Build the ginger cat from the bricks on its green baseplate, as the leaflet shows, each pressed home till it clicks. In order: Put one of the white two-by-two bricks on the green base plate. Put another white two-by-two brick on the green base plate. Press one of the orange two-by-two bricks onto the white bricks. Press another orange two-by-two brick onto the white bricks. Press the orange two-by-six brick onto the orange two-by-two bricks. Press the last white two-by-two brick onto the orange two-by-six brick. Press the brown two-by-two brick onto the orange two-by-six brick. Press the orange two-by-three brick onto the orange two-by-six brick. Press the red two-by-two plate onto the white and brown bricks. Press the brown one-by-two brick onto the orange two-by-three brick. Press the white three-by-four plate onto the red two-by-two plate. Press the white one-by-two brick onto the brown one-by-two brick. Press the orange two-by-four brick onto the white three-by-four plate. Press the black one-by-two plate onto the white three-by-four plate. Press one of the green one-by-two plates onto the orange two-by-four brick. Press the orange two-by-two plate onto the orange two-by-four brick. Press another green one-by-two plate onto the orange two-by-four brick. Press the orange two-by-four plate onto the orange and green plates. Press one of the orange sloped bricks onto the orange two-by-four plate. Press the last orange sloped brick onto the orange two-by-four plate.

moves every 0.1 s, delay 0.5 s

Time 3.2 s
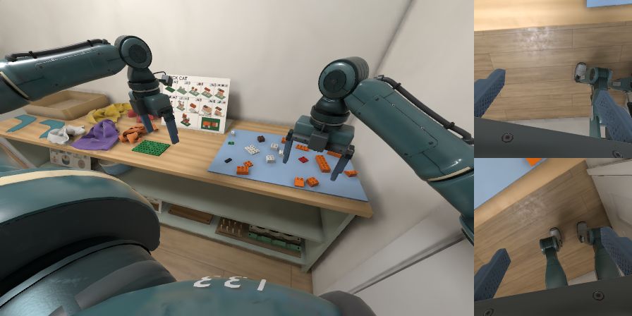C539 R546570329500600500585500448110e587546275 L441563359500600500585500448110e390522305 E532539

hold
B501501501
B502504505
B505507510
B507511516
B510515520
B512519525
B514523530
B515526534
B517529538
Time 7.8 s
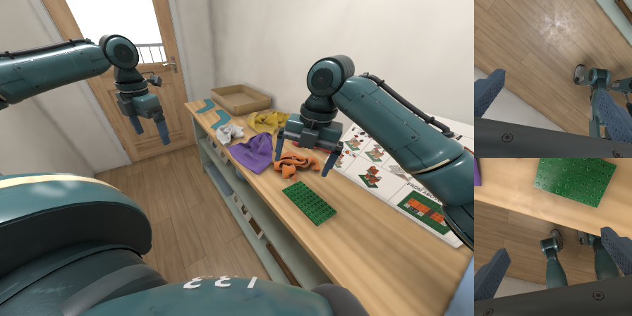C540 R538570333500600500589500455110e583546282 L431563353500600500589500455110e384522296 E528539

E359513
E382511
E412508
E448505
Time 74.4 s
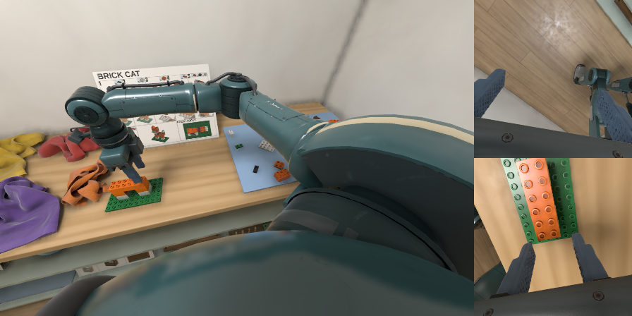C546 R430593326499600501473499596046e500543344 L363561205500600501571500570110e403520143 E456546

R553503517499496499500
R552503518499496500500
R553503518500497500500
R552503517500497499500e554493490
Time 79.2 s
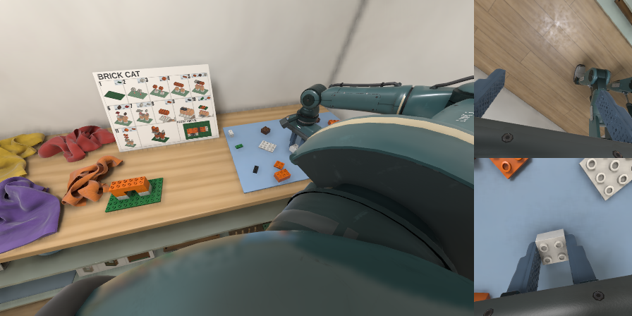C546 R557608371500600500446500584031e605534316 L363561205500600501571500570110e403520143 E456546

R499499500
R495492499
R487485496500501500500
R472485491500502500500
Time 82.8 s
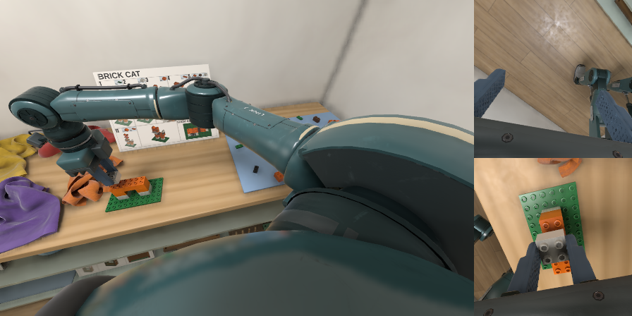C546 R410592319501600500475500597031e484541333 L363561205500600500571500570110e403520143 E456546

hold
R500501500
R499503500
R499504500
R498503499
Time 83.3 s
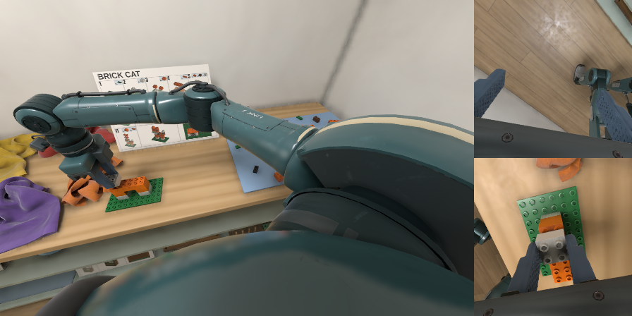C546 R409594319500600500476500597031e483543332 L363561205500600500571500570110e403520143 E456546

R498503499
R499503500
R499506501
R500508500
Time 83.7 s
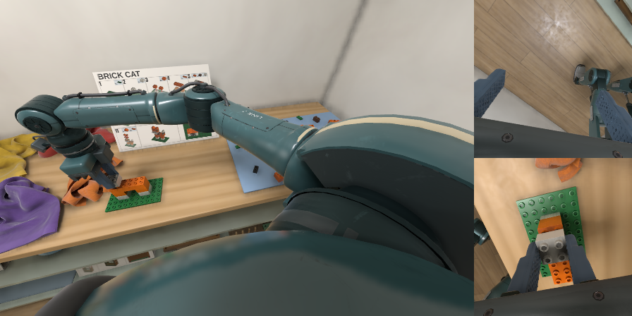C546 R409595319500600500476500597031e483543332 L363561205500600501571500570110e403520143 E456546

R500510500
R500512500
R500510500
hold
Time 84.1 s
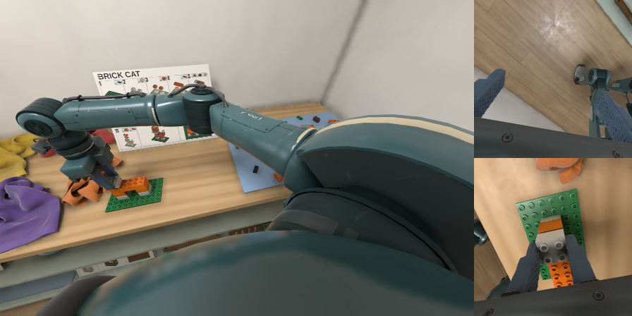C546 R408596319500600500476500597031e482544331 L363561205500600501571500570110e403520143 E456546

R500506500
R500502500
R500501500
hold
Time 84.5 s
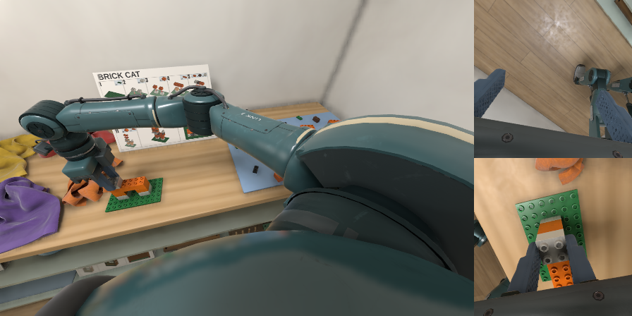C546 R408597319500600500476500597031e482544331 L363561205500600501571500570110e403520143 E456546

hold
R500501500500500500515
R500501500500500500510
hold
hold
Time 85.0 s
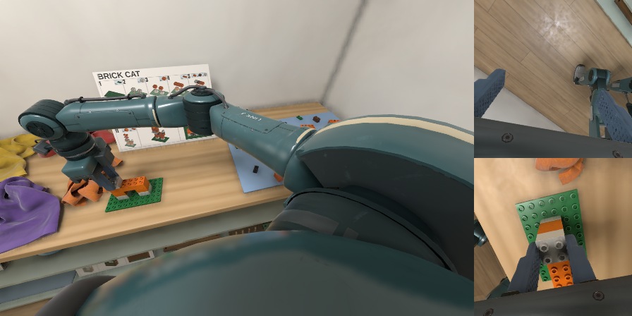C546 R408597319500600500476500597031e482544331 L363561205500600501571500570110e403520143 E456546

hold
hold
R500490500e500491501
R502480502500501500505
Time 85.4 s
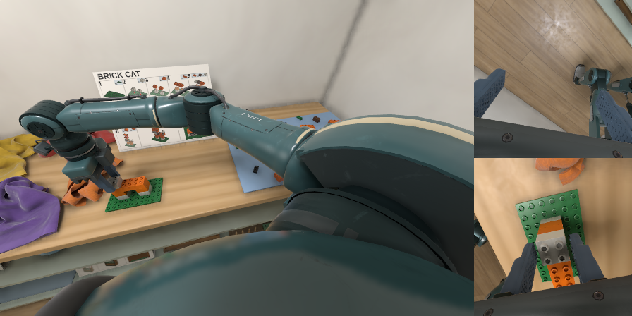C546 R408598319500600500476500597041e482545331 L363561205500600501571500570110e403520143 E456546

R514477510500504500500
R527480518500506500500
R538489526500508500500
R544496530500510500500
R546501531499511500500e545502527
R546501531499511499500e546499523
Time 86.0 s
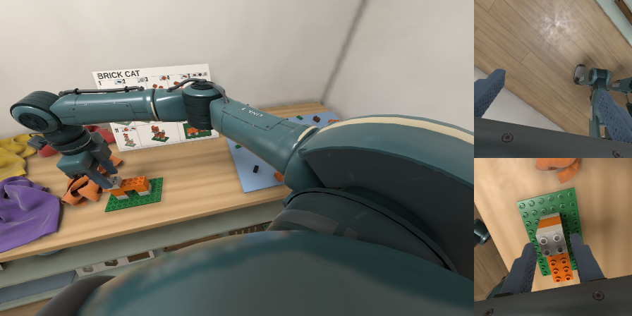C546 R409592320500600500477500597046e482541332 L363561205500600501571500570110e403520143 E456546

R546502531500511499500
R547503531500511499500
R545503531500511500500
R546505531500511500500
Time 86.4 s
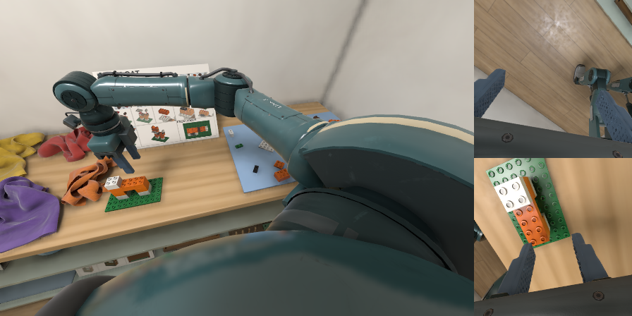C546 R425588331499600501490499599046e496540343 L363561205500600501571500570110e403520143 E456546

R546506531500511500500
R546505531499511499500e543498503
R545505531499510499500 Le501497500
R545505531500511500500
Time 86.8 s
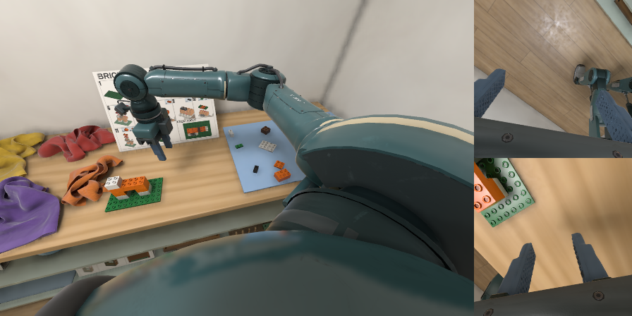C546 R445589345500600500506500600046e517541352 L363561205500600501571500570110e403520143 E456546

R546505531500511500500
R547506531500511499500
R546506531500511499500
R545506531500510500500
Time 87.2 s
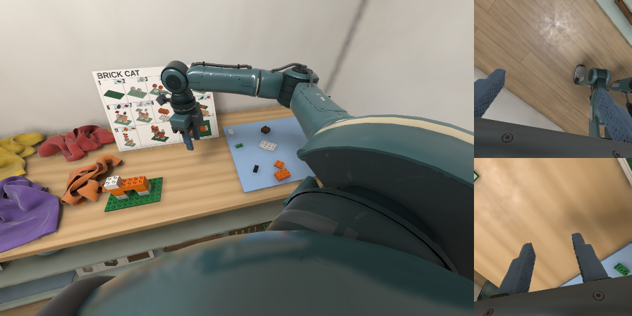C546 R464590358500600500522500597046e536541354 L363560205500600501571500570110e403519143 E456546

R545505531501510500500
R546505531501511500500
R546505530500511499500
R546505531500511499500
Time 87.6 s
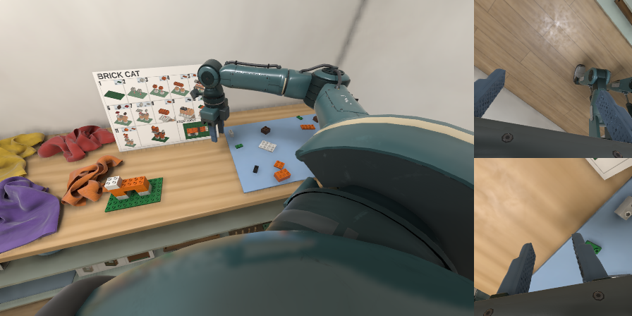C546 R483593371500600500538500593046e554541353 L363561205500600501571500570110e403519143 E456546

R545506531500511500500
R545506530500511500500
R542509528500510500500
R536512524501508500500
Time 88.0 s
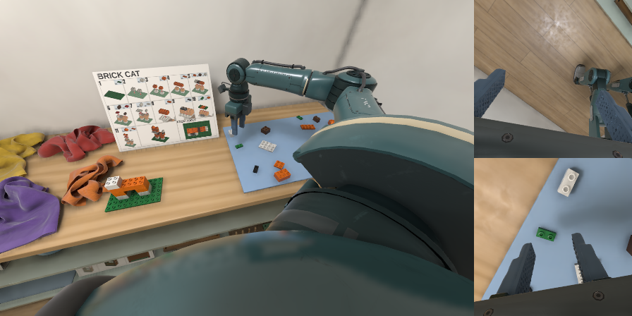C546 R502595385500600500552500586046e567541349 L363561205500600501571500570110e403519143 E456546

R526515517501506499500
R515515510
R506510505500501500500
R502504501
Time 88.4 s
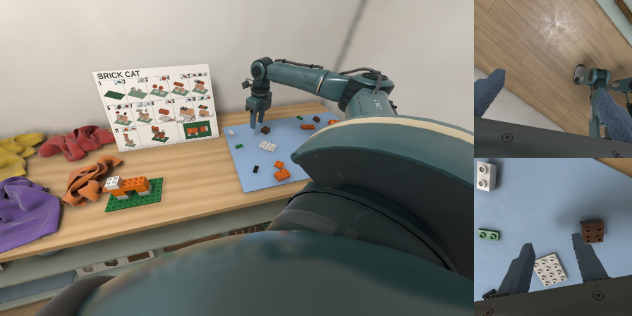C546 R521598398500600499565501576046e574541345 L363561205500600501571500570110e403519143 E456546

hold
hold
R499505500
R500511500
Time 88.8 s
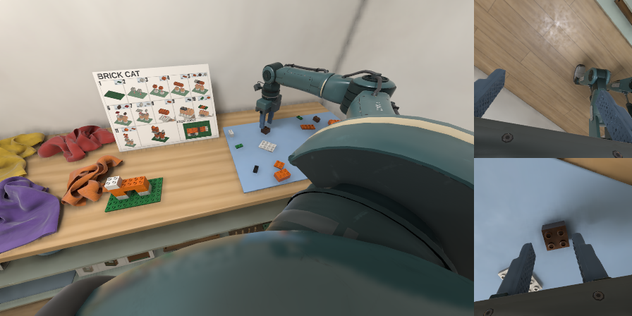C546 R531604405500600500570500571046e575542345 L363561205500600501571500570110e403519143 E456546

R500514500
R500512500
R500509500
R500507500
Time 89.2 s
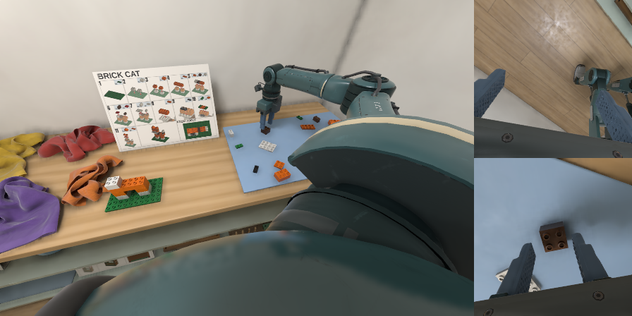C546 R531605405500600500570500571046e575543345 L363561205500600501571500570110e403519143 E456546

hold
hold
hold
R500500500500501500460
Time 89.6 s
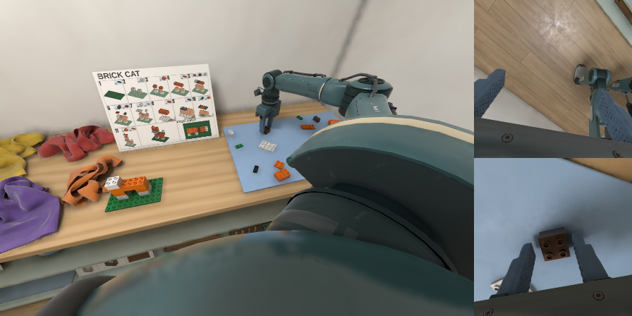C546 R531610405500600500570500571046e575544345 L363561205500600501571500570110e403519143 E456546

R500500501500501500460
R500500501500500500460
R500500500500499500466
Re500495501
hold
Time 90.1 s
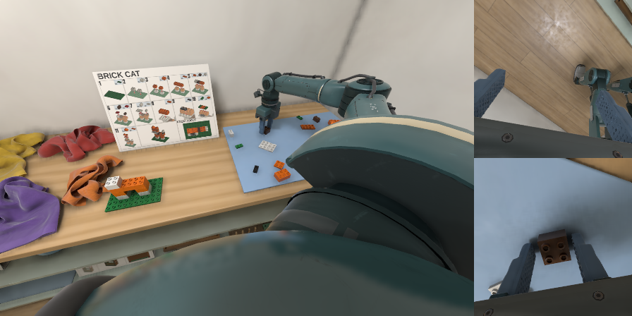C546 R531611405500600500570500571046e575544345 L363561205500600501571500570110e403519143 E456546

hold
hold
hold
R500490500
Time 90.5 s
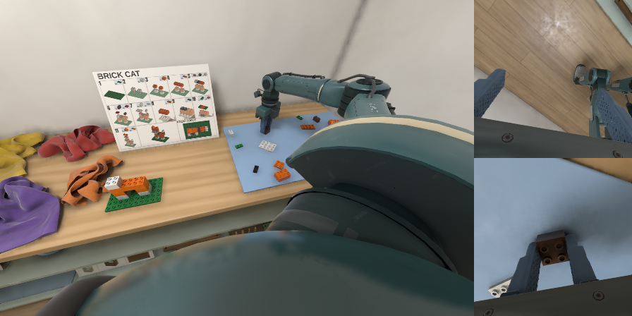C546 R531611405500600500570500571031e574544345 L363561205500600501571500570110e403519143 E456546

R500481500
R500477500
R500480500
R500487500
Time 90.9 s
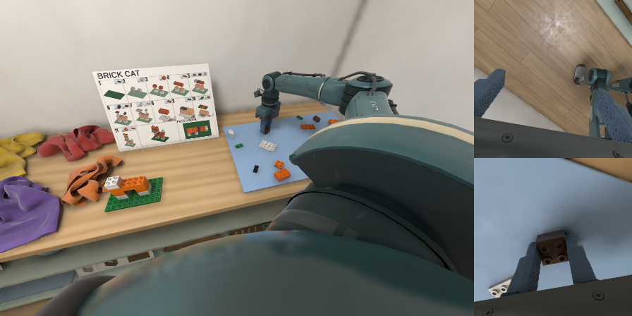C546 R531611405500600500570500571031e574543345 L363561205500600501571500570110e403519143 E456546

hold
hold
hold
R496492497
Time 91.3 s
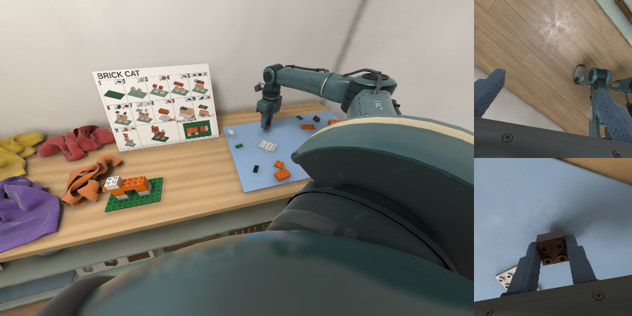C546 R531603405500600500570500571031e575541345 L363561205500600501571500570110e403519143 E456546

R489485493500498500500
R477484484500494500500
R465489475500491500500
R457492470500489500500
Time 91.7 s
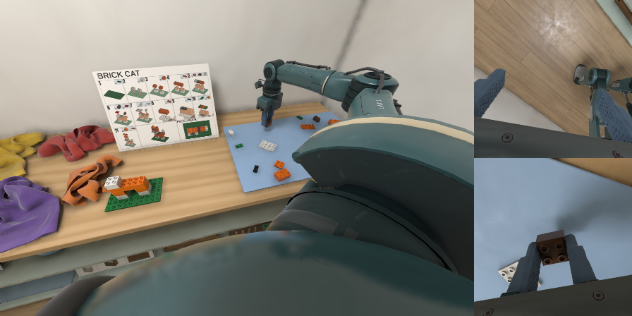C546 R531601405500600500570500571031e575541345 L363561205500600500571500570110e403519143 E456546

R455494469500489500500
R455494469500488500500
R455495468499488500500
R455495468499489500500
